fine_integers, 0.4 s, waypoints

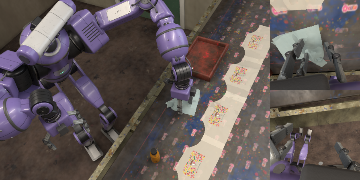R 481 -154 221, 0 0 -100, 0 -100 0, 128. L 590 352 31, 0 0 -100, 48 -88 0, 60. Camera 1105 -122 1086, -56 27 -78, 61 78 -17
48148,-15419,22085,31415,12,8,12792,58996,35156,3142,30402,7780,-78,6034

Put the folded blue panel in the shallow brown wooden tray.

48131,-15440,22093,31418,3,-3,12798,58891,35418,1672,30330,7916,9,4754
